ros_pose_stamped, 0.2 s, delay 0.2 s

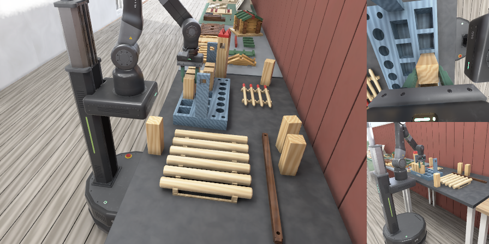R 352 0 954, 0 0 -100, -100 2 0, 50. Base. Camera 487 -1086 1454, -12 82 -56, 99 15 1
pose: {position: {x: 0.3524, y: -0.0004, z: 0.9543}, orientation: {x: 0.699, y: -0.715, z: 0.000, w: 0.000}}
gripper: {position: 0.0496}
base: {forward: 0.0000, left: 0.0000, turn_left: 0.000}

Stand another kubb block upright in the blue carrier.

pose: {position: {x: 0.3520, y: -0.0003, z: 0.9571}, orientation: {x: 0.699, y: -0.715, z: 0.000, w: 0.000}}
gripper: {position: 0.0646}
base: {forward: -0.0002, left: -0.0001, turn_left: 0.000}
